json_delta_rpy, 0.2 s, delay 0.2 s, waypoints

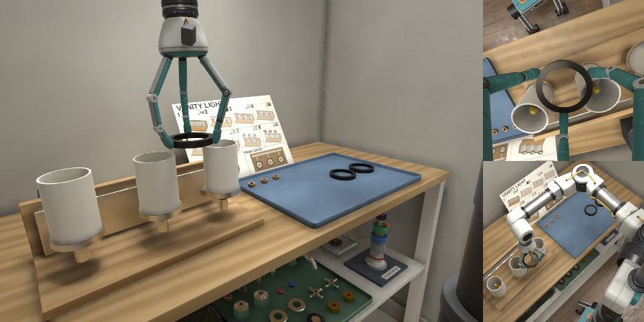R 478 22 250, 0 0 -100, 87 50 0, 81, tips 0 -46 199, 41 24 200, -41 25 199. Base. Camera 36 349 369, 66 -69 -30, -73 -68 -3

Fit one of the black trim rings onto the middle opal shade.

{"arm": {"position": {"x": 61.9, "y": 43.2, "z": -6.6}, "rotation": {"roll": 0.1, "pitch": 0.0, "yaw": -11.0}, "grip": 0.38, "thumb": {"thumb_x": 0.0, "thumb_y": 10.7, "thumb_z": -0.8}, "index": {"index_x": -13.8, "index_y": -8.2, "index_z": -1.8}, "middle": {"middle_x": 14.6, "middle_y": -8.8, "middle_z": -1.9}}, "base": {"forward": 0.2, "left": 0.3, "turn_left": 0.0}}
